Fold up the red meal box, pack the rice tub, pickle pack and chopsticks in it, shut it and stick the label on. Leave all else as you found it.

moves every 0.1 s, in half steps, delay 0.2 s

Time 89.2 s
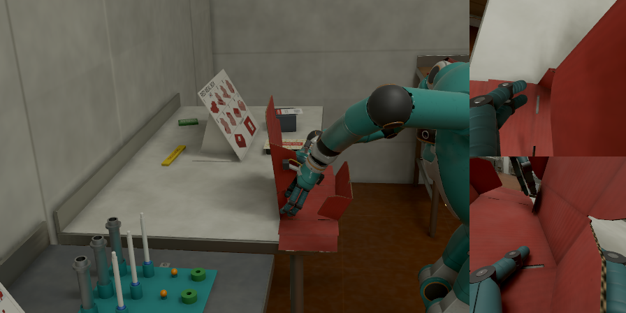C521 R540683672453529417414466537052t500465646i512535647m488533646e637665746 L533677614453584527513476596062t500541645i512462647m488462646e581586538

Rt500504500i500495499m500496500 Lt500500501
Rt500508499i500492498m500494499 L496502501t500499500
Lt500498500
Rt500504499i500492499m500497499 Lt500501500i500497500m500496500
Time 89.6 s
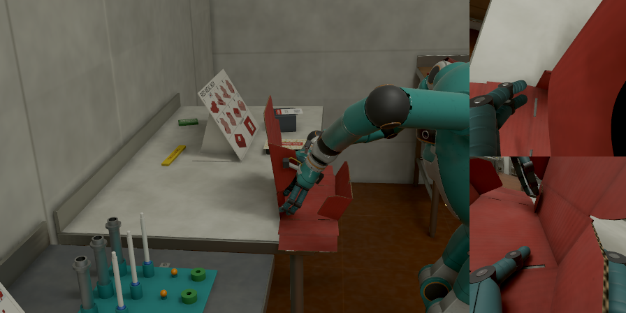C521 R540683671453529416413466537050t500467645i512537647m488531646e637666746 L532676615451583526513477597063t500542646i512462647m488462646e580587539

R498526501t500499500i500494499m500499500 L508498481505504491500t500509500i500490500m500490500
R500526503 L521492457517510476500t500510499m500490500
R500528503t500496501i500496499m500501500 L522482448525504467500t500510499
Rt500495501i500496500m500501500 L511474457525492464500t500506499e544492446
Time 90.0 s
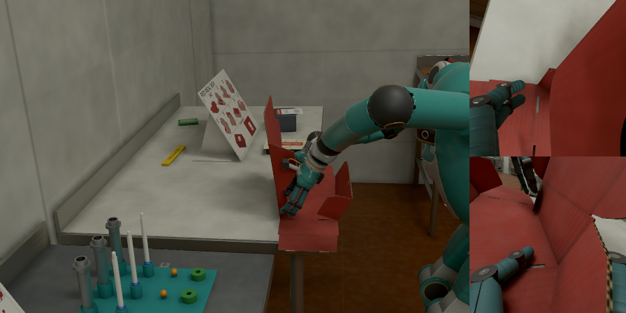C521 R540684671453528417414465537045t500471644i512537647m488530646e637666746 L534676612456585530514474595072t500546646i512457647m488457647e581586537

Ri500496500 L510472461524484463500e539516447
Rm500501500 L516478450526476459500t500500501e546524442
Rt500494502i500496500 L523482440530468458500t500497501e553516444
L531486433533462458500t500496500
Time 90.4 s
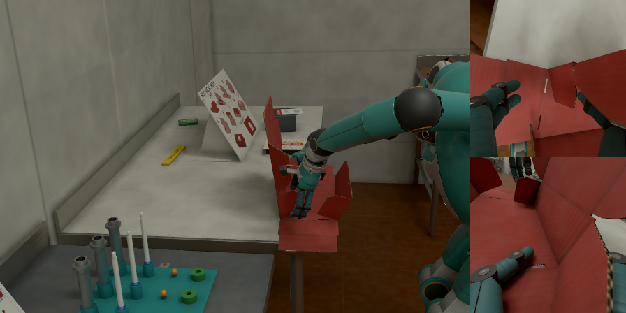C521 R540684671453528417414465537045t500472644i512537647m488531646e637666745 L538670602476587543497455589084t500554645i512452647m488452647e591585525

L534492428533458458500
Rm500501500 L536496424533456458500t500498500
L537498426532456461500
L538504430532456461500
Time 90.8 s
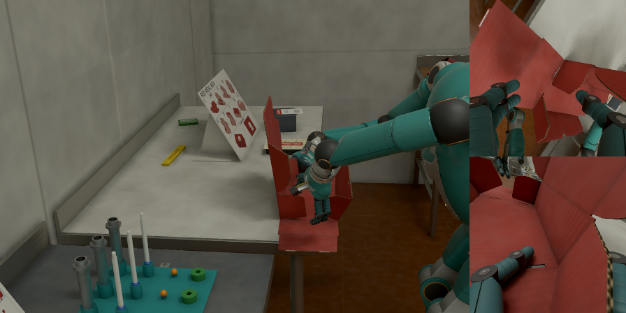C521 R540684671453528417414465537046t500472644i512538647m488531646e637666745 L545667587487580558456443569081t500550645i512452647m488452647e605588513

L543516439537464462500
L549536455543476473500
L549550468547484485500
L553560473552486488500
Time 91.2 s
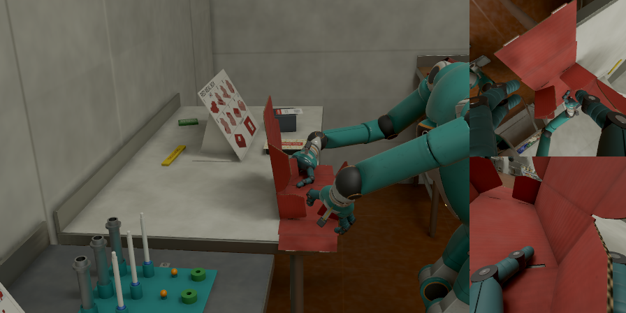C521 R540684671453528417414465537046t500472644i512538647m488532646e637666745 L555669573489566574424446536080t500549646i512452647m488452647e619589505

L558568473555484489500
L551576477552484491500
L537582485545486495500
Ri500496499 L523586499534490498500
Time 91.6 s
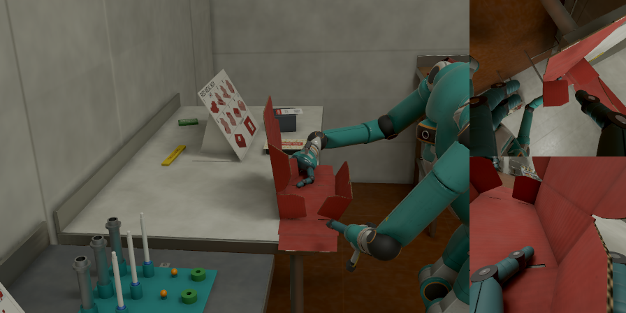C521 R540684671453528417414465537046t500472644i512538647m488532646e637666745 L567680568485539591417446509080t500549646i512452647m488452647e618596504

L507588512524492501500
L493578526515496503500
L482560538
L479546538497498497500t500495500
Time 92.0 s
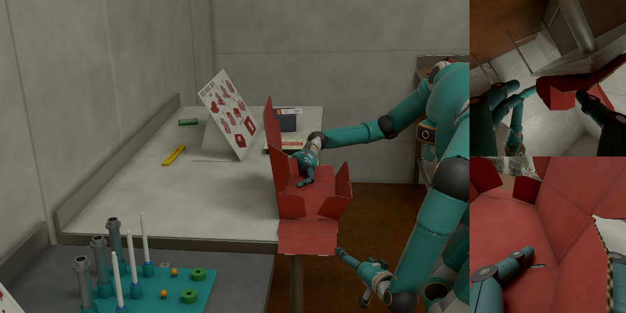C521 R540684671453528417414465537046t500472644i512538647m488532646e637666746 L573697568478512597416448487080t500550646i512452647m488452647e608618508

L478530531t500492501
L483520524t500488502
Lt500485502
Lt500483502
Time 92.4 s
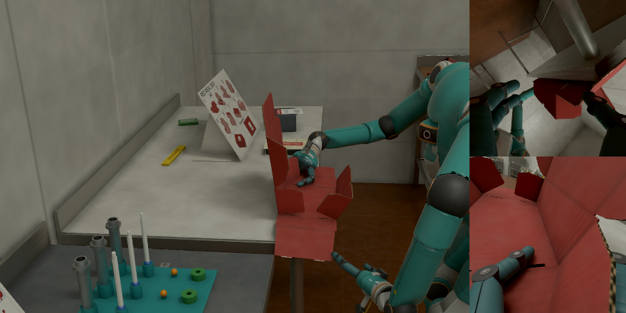C521 R540682670452527416414465538046t500472645i512538646m488532646e637666745 L572704571473506596420443481090t500559644i512452647m488452647e606628511

L490514519t500481502
L500512513t500480502
L509510508t500478502
L518510503t500476502
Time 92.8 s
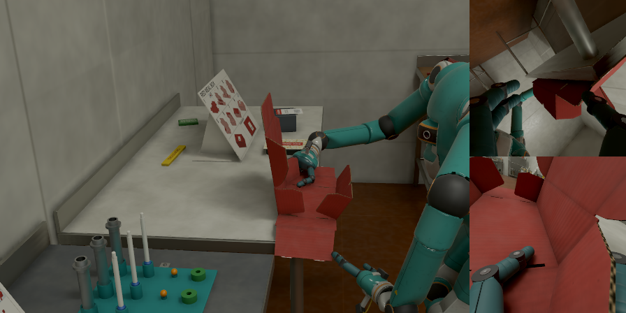C521 R540683670452527416414465538046t500472645i512538647m488532646e637666745 L572704571472505596421442480089t500558644i512452647m488452647e607628510

L524508498t500473501
L530506496t500470500
L522498498t500486500
Lt500508500
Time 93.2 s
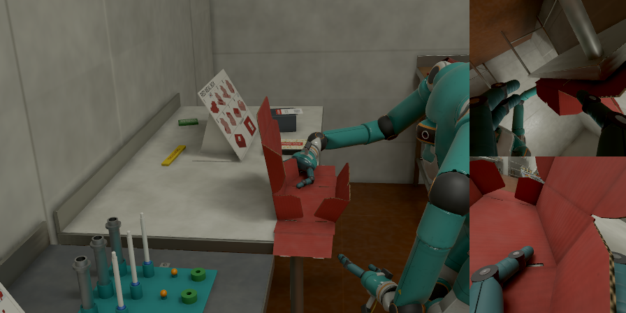C521 R539684670452527416414466538047t500471645i512538647m488532646e637667745 L576705570475509596418446483073t500543646i512452647m488452647e608626509

Lt500515500
hold
hold
R500532510 L496452495497496500500t500503500
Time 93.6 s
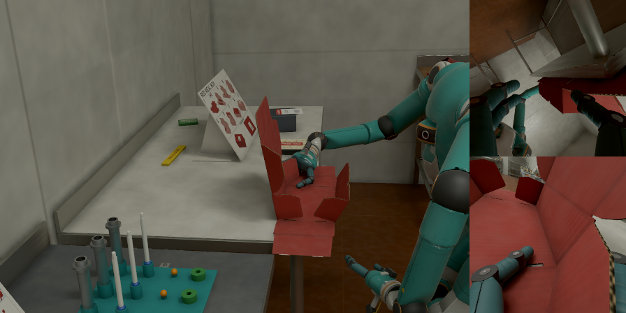C521 R539683670452528417414466538047t500471645i512538647m488532646e637666745 L578704570476510597416447485076t500545646i512452647m488452647e608625508

R502536509 L491402492494492499500e531400472
L483388501494490499500e541390474
Re504504499 L477398516496488501500e544410482
L463412540496484501500
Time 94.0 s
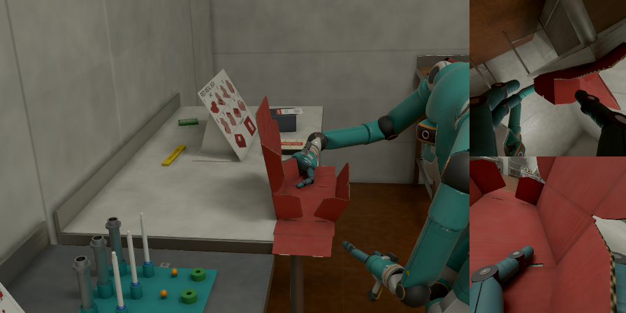C521 R539684670452527416414465538047t500471645i512538647m488532646e637667745 L577693569473512596417447483080t500549646i512452647m488452647e612614505

L451424563494482502500
L444428574494482502500
L443428575494482502500
L441430574494480502500
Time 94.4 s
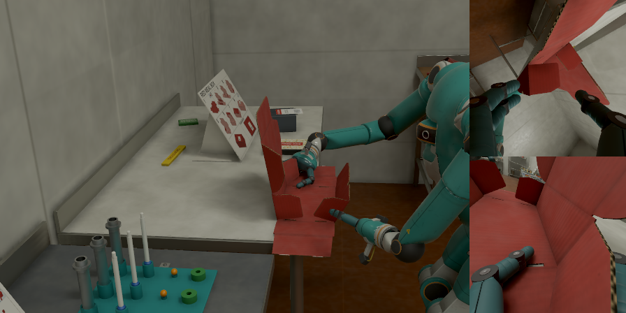C521 R540684670452527416414466538046t500471645i512538646m488532646e637667745 L568671579461516591421444475080t500549646i512452647m488452647e620598503

L443434572494480502500
L444448574496482501500
L444466574496484501500
L443482572497486500500
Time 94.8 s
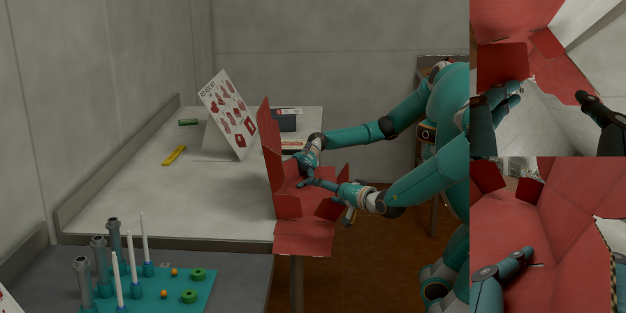C521 R540684670452527416414466538046t500471645i512538646m488532646e637667745 L555656594448519583426442467080t500549646i512452647m488452647e621593503

L443492567498486501500e430524531
L445496547e442514530
L449500523
L456504500500502500500
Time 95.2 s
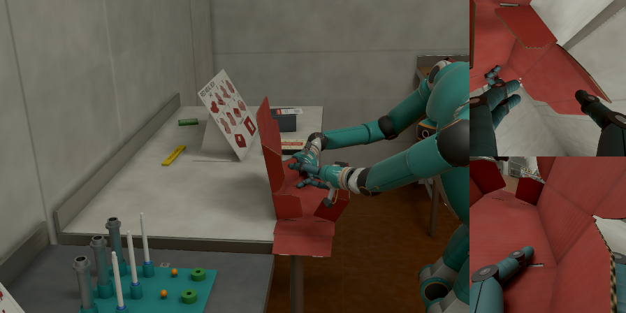C521 R539684670452527416414466538047t500471645i512538646m488532646e637666745 L544652610440520578430440461080t500549646i512452647m488452647e609598508

L458502483500508500500
L462506479502512499500
L464506481503514497500e493500504
L463508483502518496500e480494516
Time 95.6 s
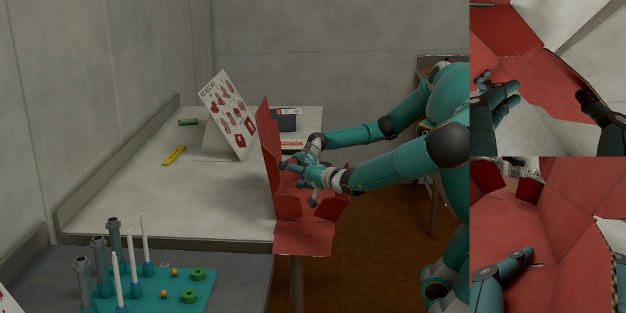C521 R540684670452527416414466538046t500472645i512539647m488532646e637667745 L534652609443520580428440464080t500549646i512452647m488452647e604600510

L457510486502522496500e472496520
L454512488502526496500
L455522493502530493500
R500534510 L461510496502528493500
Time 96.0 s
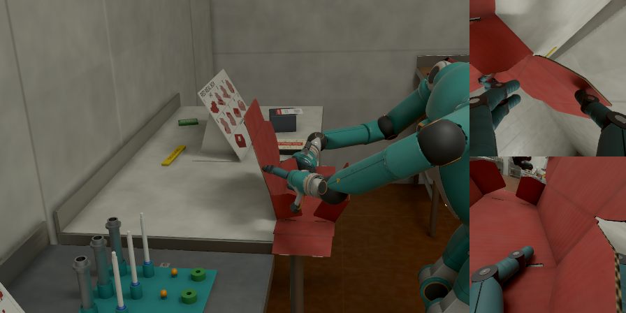C521 R539684670453528416414466538048t500471645i512540647m488532646e637666745 L527653605453519586424442472079t500548646i512452647m488452647e601599513

L480510501499516493500
L501504502
Rt500494501i500493500 L527498498502496499500
L544494497
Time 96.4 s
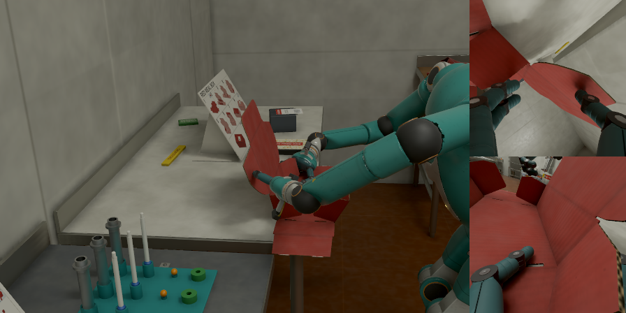C521 R539684670453527416414467538048t500471645i512541647m488532646e637667745 L521656604471520594417446486080t500549646i512452647m488452647e592600520

L553492495500496500500
L554492490
L556500477
L558506463499502498500
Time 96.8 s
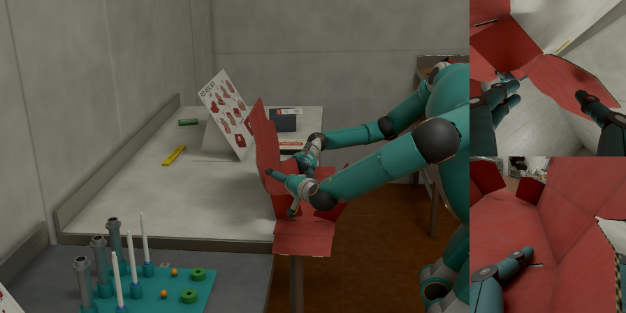C521 R539684670452527416414466538047t500471644i512540647m488532646e637667745 L531654603468520593418446483080t500549646i512452647m488452647e598599515

L560510454499504498500e547480475
L551510455500506500500
L525504477
L506506495
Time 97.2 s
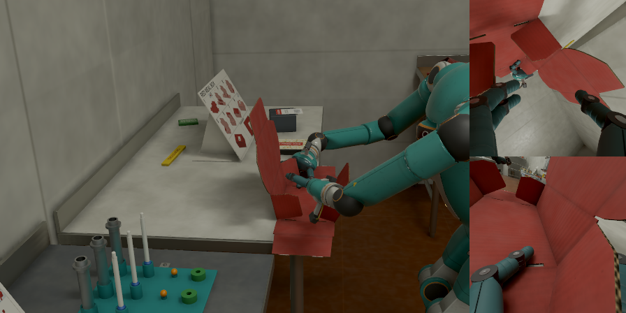C521 R539684670452527416414466538047t500471644i512540647m488532646e637667745 L545655594469520593417446485080t500549646i512452647m488452647e609595508

hold
hold
R503534510511502507500 L518514459500504500500
R503532510513502513500 L543528416500508500500
R503530510513502515500 L554536399500508500500
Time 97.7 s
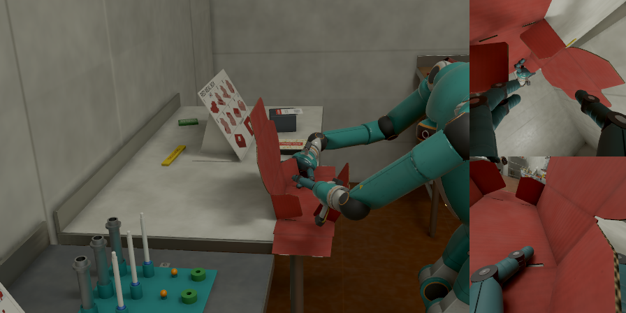C521 R539684670452527416414466538047t500471644i512540647m488532646e637667745 L547656593471520594417446486080t500549646i512452647m488452647e611594507

R503530510513502515500 L555540406500508500500
R500532510512500511500 L557554425500508497500
R500532510 L560570444503506497500
L563584457503504497500
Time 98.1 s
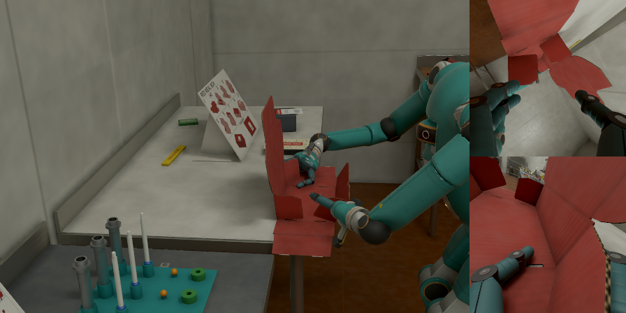C521 R540683670449525418418457538047t500471644i512539647m488532646e640668744 L558663573476520595417446490080t500549646i512452647m488452647e619594504

L563590467503504497500
L547592482506502498500e459558513
L526594497507500499500e450574520
L509594511506498501500
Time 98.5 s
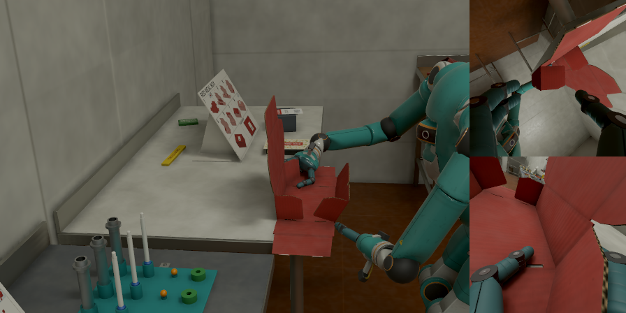C521 R540683670449525418418456537047t500471644i512539647m488532646e639668744 L573679562480518596415447492080t500549646i512452647m488452647e616601504

L501592517506496501500
L489578524506496501500
L480562529504498502500
L467538535
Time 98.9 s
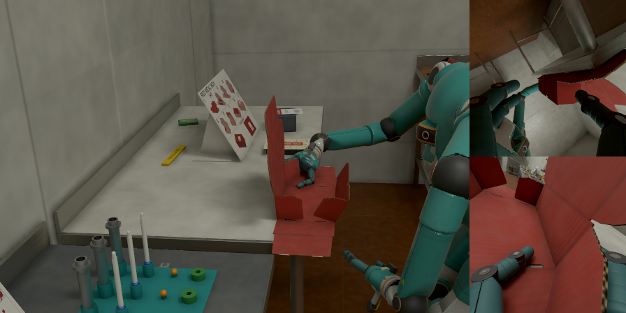C521 R540683670449525418418456537047t500471644i512539647m488532646e639668745 L577699563478512597416448488080t500549646i512452647m488452647e607619509

L459520538e476520525
L470508527
hold
hold
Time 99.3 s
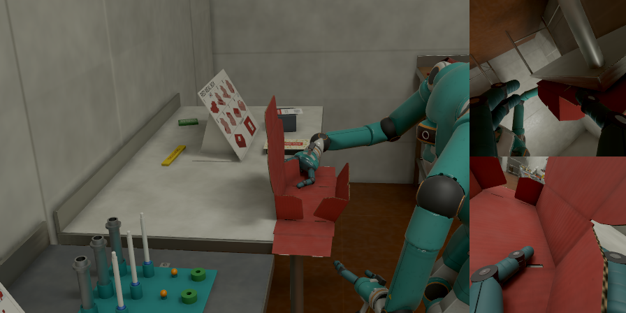C521 R540683670449525418418456537047t500471644i512539647m488532646e639668745 L571709570478509597416447486080t500549646i512452647m488452647e602630514

hold
Lt500510500i500509500m500508500
Lt500503502i500517500m500516500
Lt500503502i500515501m500514501
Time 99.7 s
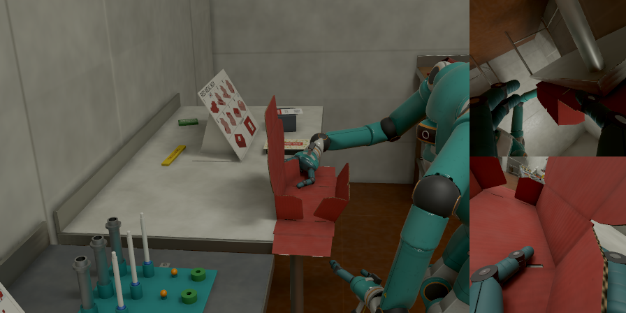C521 R540683670449525418418456537047t500471644i512539647m488532646e639668744 L570709572478510597416447486080t500549646i512452647m488452647e601630515

Lt500502502i500513501m500513501
Lt500505501i500513501m500512501
Lt500507500i500513499m500513500
Lt500507500i500514499m500513500
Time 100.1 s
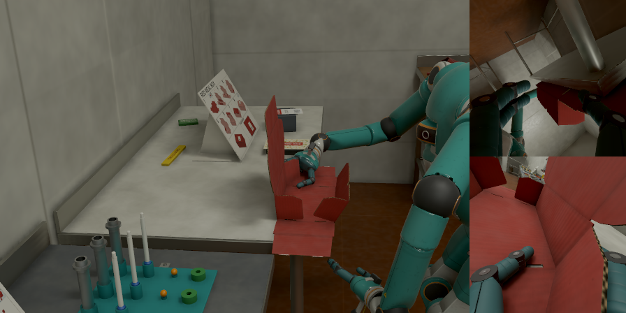C521 R540683670449525418418456537047t500471644i512539647m488532646e639668744 L570709572477510597416447486070t500555648i512468648m488468647e601630515

Lt500507500i500511499m500512499
Lt500507499
Lt500507499
Lt500508499
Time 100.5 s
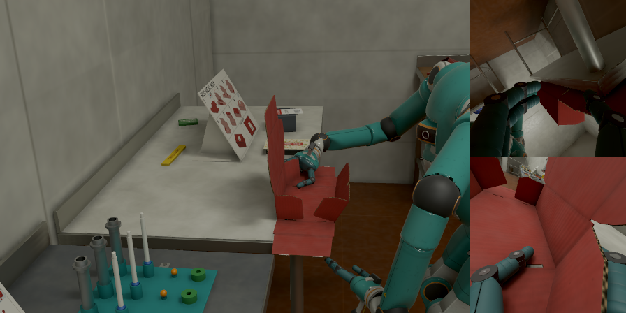C521 R540683670449525418418456537047t500471644i512539647m488532646e639668744 L570709572477510597416447486064t500564648i512483647m488482647e601630515

Lt500507499
Lt500508498
Lt500509496e514504491
Lt500509496e523508484
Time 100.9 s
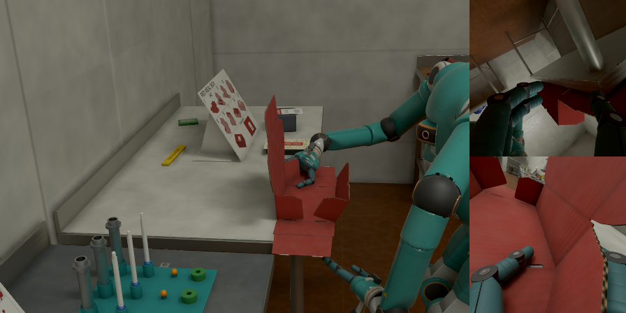C521 R540683670449525418418456537047t500471644i512539647m488532646e639668744 L570709572477510597416447486070t500573647i512485647m488485647e601630515

Le530510480
Le532512482
Le532510482
L498502501500500497500e531512485
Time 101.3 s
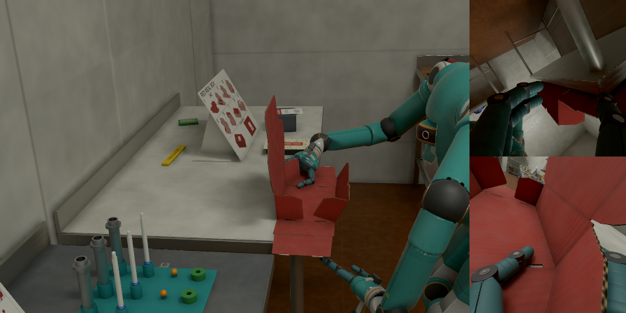C521 R540683670449525418418456537047t500471644i512539647m488532646e639668745 L570709572477510597416447486080t500582642i512485647m488485647e606631512

Le530514486
L498500501500500500500e530514489
Le530516489
Le531516490
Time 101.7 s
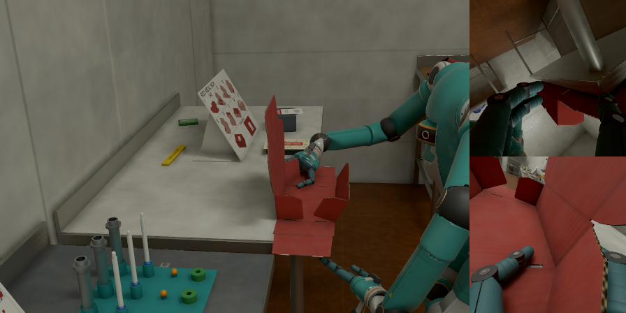C521 R540683670449525418418456537047t500471644i512539647m488532646e639668745 L570709572477510597416448485080t500583642i512485647m488485647e612634509

Le529518492
Le531518493
Le531522493
Le532522495
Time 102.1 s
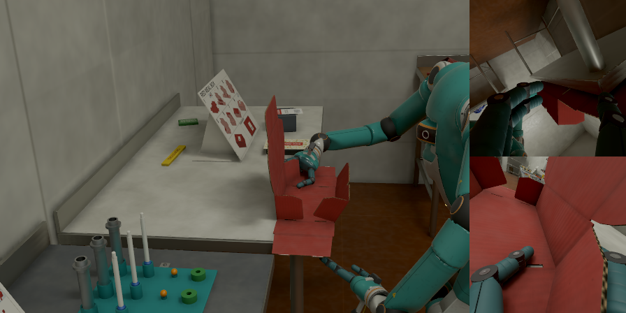C521 R540683670449525418418456537047t500471644i512539647m488532646e639668744 L570709572477510597416448485080t500583642i512485647m488485647e619637507

L500502503e532524498
Le530524499
Le531526500
Le530528502
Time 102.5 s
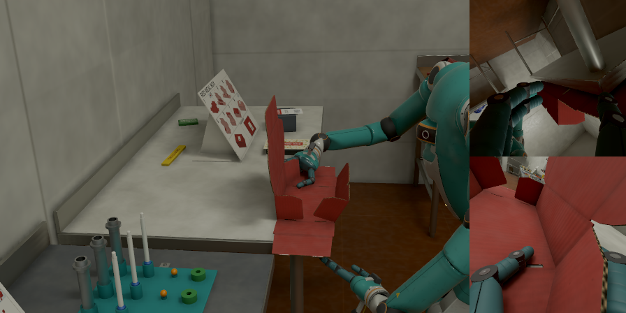C521 R540683670449525418418456537047t500471645i512539647m488532646e639668744 L570709572477510597416447485080t500583642i512485647m488485647e626642505

L498500504e531528503
L498502504500502497500e531530506
L498500501e530532509
L498500501500500500500e530532512
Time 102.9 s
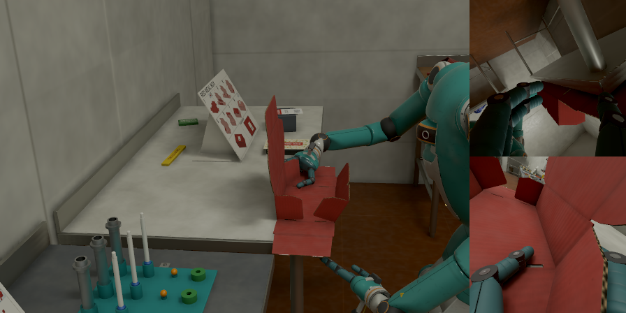C521 R540683670449525418418456537047t500471644i512539647m488532646e639668745 L570709572477510597416447485080t500583642i512485647m488485647e633648506

Le530532514
Le528534516
Le528536518
L500502503e528538521
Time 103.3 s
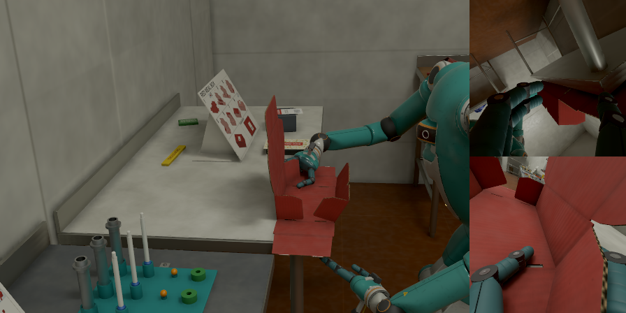C521 R540683670449525418418456537047t500471645i512539647m488532646e640668744 L570709572477510597416448486080t500583642i512485647m488485647e639655508

Le525536524
Le521538526
L498498501500502500500e520536528
R500534510507502505500 L500478503500506500500e513514510
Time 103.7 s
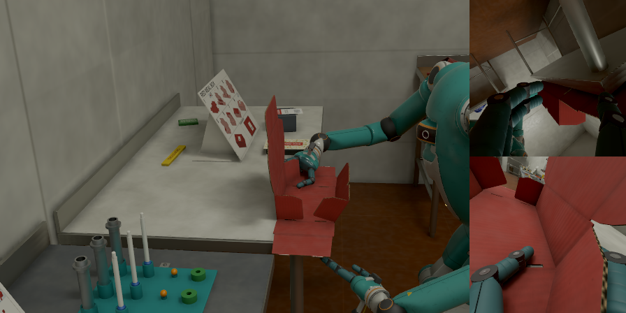C521 R540683670449525418418456537047t500471645i512539647m488532646e639668744 L570709572477510597416448485080t500583642i512485647m488485647e645662513

L498450507497510503500
R500536510 L499434508494512502500
R500536510507500505500 L499432508494512502500t500501500
L503434516488512502500t500504498
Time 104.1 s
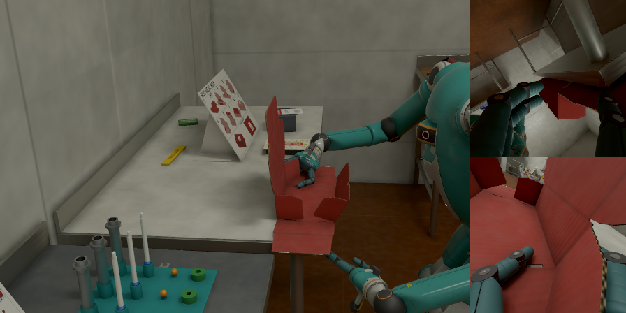C521 R540683670449525418419456538047t500471645i512538647m488532646e640668745 L570702572482511598416446491080t500583642i512485647m488485647e648665515

L505438525482512500500t500505497
L503446526473520502500t500505497
L498454523467526501500t500504497
L495460525464520501500
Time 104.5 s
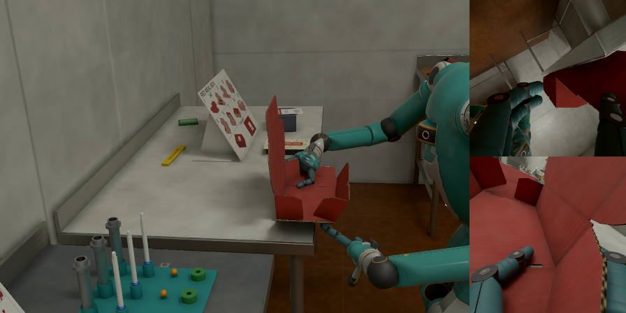C521 R540683670449525418418456537047t500471645i512538647m488532646e640668744 L571689575489520597416446502083t500586641i512485647m488485647e647655507

L498466533465508498500
L504470546467490494500
L508474558468472490500
L511480564474462487500
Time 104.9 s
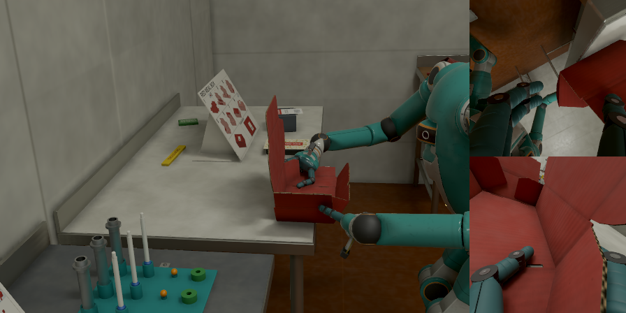C521 R540683670449525418418456537047t500471645i512538647m488532646e640668744 L571680581501547588417451527087t500590638i512485647m488485647e637639501

L509486565480460488500
L503490554482464491500e449402510
L496494539487472493500
L494498533489476496500
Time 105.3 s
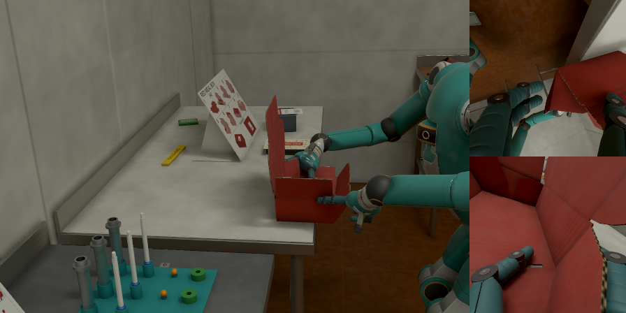C521 R540683670449525418419456538047t500471645i512538647m488532646e640668744 L574676594483563576408463511088t500590638i512485647m488485647e632617498

L487496529489480499500
L472488520488486504500e484542505
L462486510484492508500
L459484507483496511500
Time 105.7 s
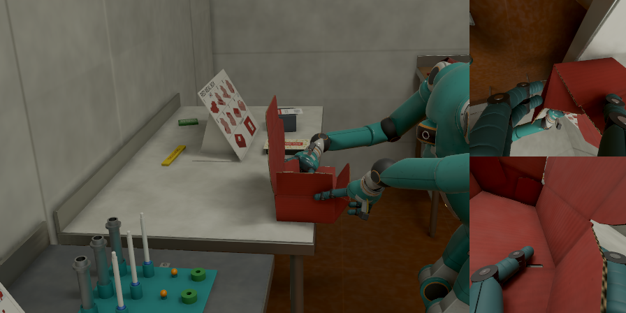C521 R540683670449525418419456538047t500471645i512538647m488532646e640668745 L572675601473569567406465499088t500590638i512485647m488485647e623609500

L464486509480502514500m500502499
L474492509476516515500m500503499
L482498507473530514500m500505498
L488502507471536508500m500506498
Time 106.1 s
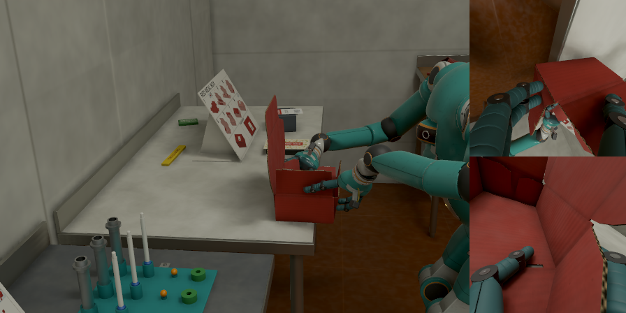C521 R540683670448525418419456538047t500471645i512538647m488532646e640668744 L565672602466574558409458501088t500590638i512485647m488484647e618617502

L490504510468536502500m500507498
L492506512467536498500
L493508513467536494500
L496510514464534491500
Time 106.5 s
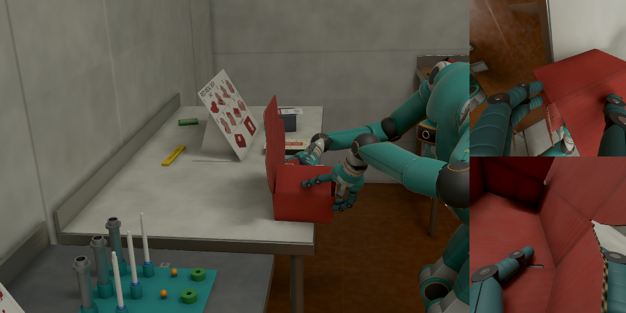C521 R540683671448525418419456538046t500472644i512539647m488532646e640668745 L563672603475585547418456535088t500591637i512485647m488487646e610620507

L495514509464536493500
L493516498466544502500
L487514487470550511500
L475510482477554513500
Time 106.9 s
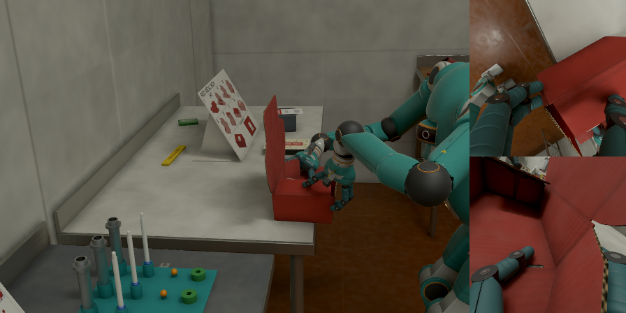C521 R540683671448525418419456538046t500472644i512539647m488532646e640668745 L562673604487595529430470565088t500592636i512486647m488488646e597623517

L466506484481556515500
L463504486484558515500m500494502
L467502488487548513500m500494502e496486501
L481502492492526506500m500495502
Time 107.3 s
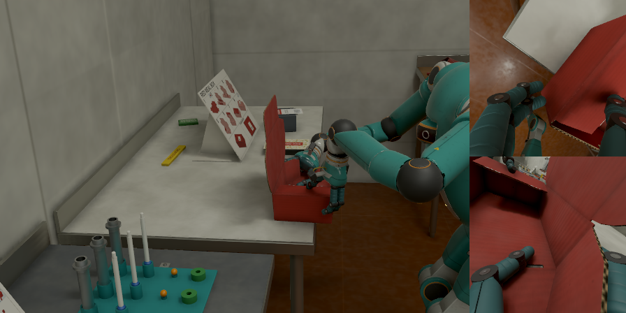C521 R540683671448525418419456538046t500472644i512539647m488532646e640668745 L557674601484597519466476591087t500592636i512486647m488491645e593622520

hold
hold
L490502510497506503500t500491506i500490500m500490500
L481498518494514505500t500472510i500487500m500487500
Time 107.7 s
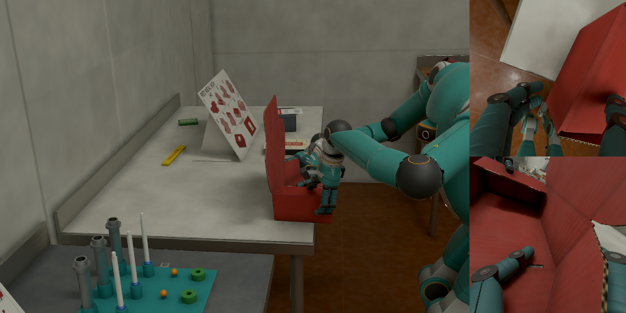C521 R540683671448525418419456538046t500472644i512539647m488532646e640668745 L553674599483597518483479596090t500592636i512486647m488485647e593620520

L475496523494516505500t500472509
L475496523494514505500t500478505
L476498522491514505500t500485501
L475498520491516505500t500488501i500507498m500508498
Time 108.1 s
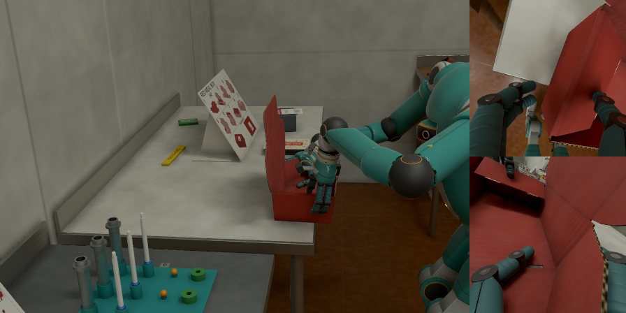C521 R540683671448525418419456538046t500472644i512539647m488532646e640668745 L550673603481597517493481598080t500571645i512474647m488474647e590621523

L476496522492516506500
L476496522492514506500t500490501i500511498m500512498
L476496522494514505500t500491501i500499500m500500499
L476498522495514507500t500491500i500498500m500498500
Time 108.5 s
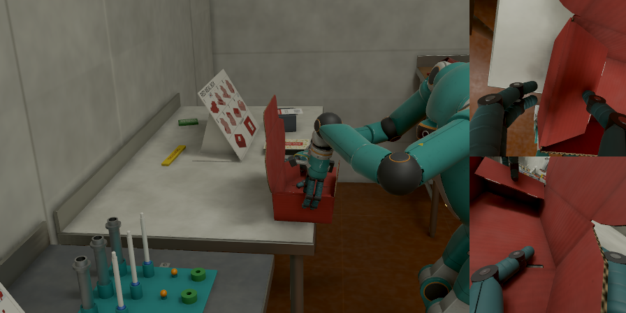C521 R540683671448525418419456538046t500472644i512539647m488532646e640668745 L546672607478597514506487599063t500559646i512479645m488479646e585622528

L476498522495516507500t500491500i500497500
L478498521494514505500t500493500i500500499m500499500
L485498513495508504500t500494500i500512499m500511499
Lt500495500i500514499m500515498
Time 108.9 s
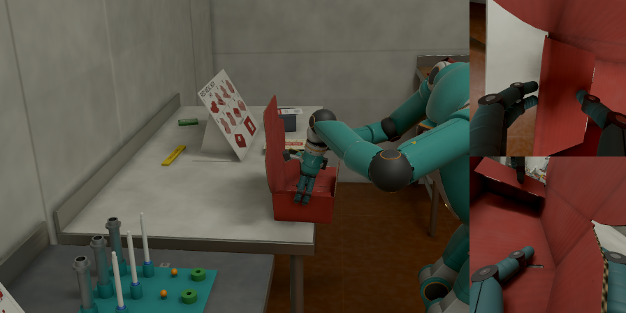C521 R540683671448525418419456538046t500472644i512539647m488532646e640668745 L541670612476596513518491598054t500549646i512478645m488478646e582622533

Lt500495500i500514498
Lt500493500i500513497m500515497
Lt500493500i500512496
Lt500493500i500512496m500514496
